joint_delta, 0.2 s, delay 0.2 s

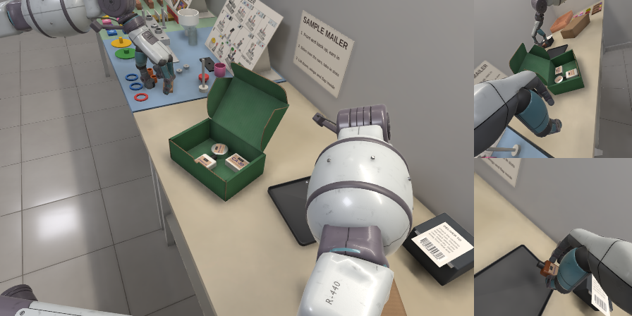R joints 131 57 -93 85 68 -61 40, 916 -410 113, 1 -2 -100, 99 -11 1, 37, tips 21 33 152, 30 84 154, 6 96 154. L joints 121 58 -74 103 104 -68 -24, 742 203 153, 0 0 -100, -39 92 0, 23, tips 21 -28 153, 22 -88 155, 9 -54 92. Torso joints 274. Base. Camera 285 -591 690, 53 51 -68, 73 -68 6

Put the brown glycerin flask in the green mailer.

R495528514541591543327485t502509498i500491498m500500500 L500500500500499500500501t500500500i500500500m500500500 B500500500
